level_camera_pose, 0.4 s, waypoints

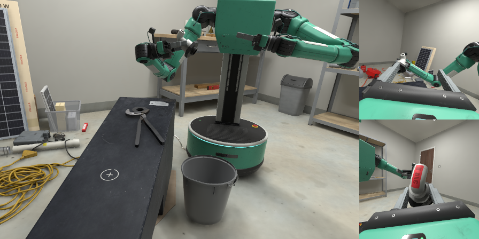R 30 30 1105, 95 -25 -17, -23 -22 -95, 52. L 274 -24 1141, -95 -18 25, 25 0 97, 104. Camera 874, 2 33 94, 100 -6 0
R508508526595475483477478405052 L569494535405482525525500597104

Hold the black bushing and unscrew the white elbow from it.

R536495537587452504484465408043
